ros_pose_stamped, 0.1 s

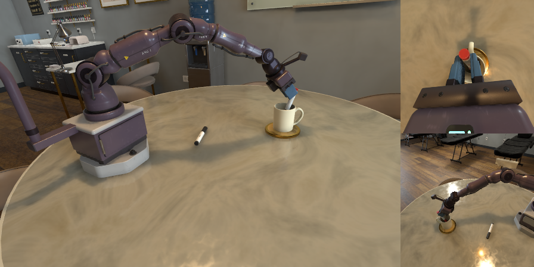R 488 459 158, 44 41 -80, 68 -73 0, 15. Camera 687 -428 462, -51 72 -47, 84 54 -8
pose: {position: {x: 0.4875, y: 0.4591, z: 0.1584}, orientation: {x: -0.882, y: -0.348, z: -0.296, w: 0.117}}
gripper: {position: 0.0153}

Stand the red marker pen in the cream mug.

pose: {position: {x: 0.4817, y: 0.4551, z: 0.1398}, orientation: {x: -0.882, y: -0.348, z: -0.295, w: 0.117}}
gripper: {position: 0.0004}
